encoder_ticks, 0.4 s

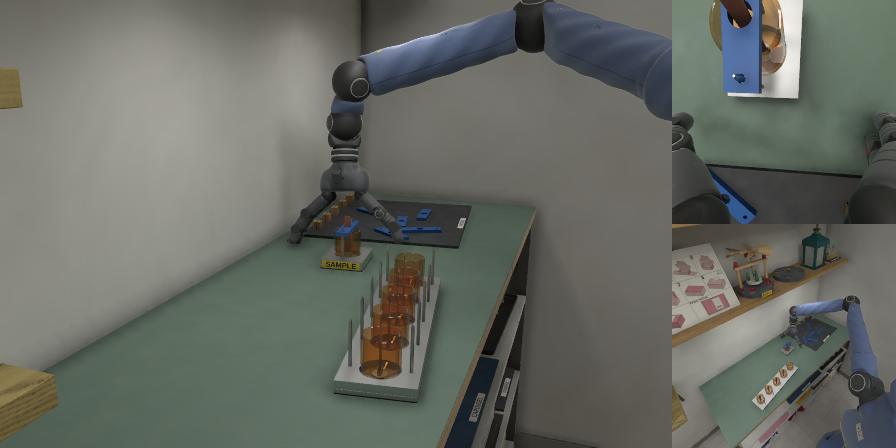R joints 35 111 -54 94 -66 29 130, 415 -871 16, 12 22 -97, 70 -71 -8, 152, tips 0 -119 157, 15 118 161, -15 118 160. Torso joints 530. Base. Camera 1080 323 415, -46 -85 -25, -88 47 0
2447,3310,1431,3123,1299,2377,3525,152,0,-119,157,15,118,161,-15,118,160,530,0,0,2048

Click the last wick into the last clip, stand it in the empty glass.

2482,3353,1371,3190,1338,2381,3553,152,0,-118,157,15,118,160,-15,119,160,530,0,0,2048
